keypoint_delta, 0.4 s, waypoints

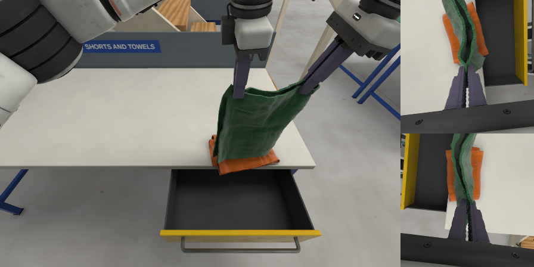R 263 234 356, -21 97 12, 0 -12 99, 5. L 93 234 339, 8 99 11, 0 11 -99, 5. Base. Head 0 49. Camera 1355, 0 76 65, 100 0 0

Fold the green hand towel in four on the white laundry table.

R499484501501500497501503488 L498485501501499499501501489 B500500500
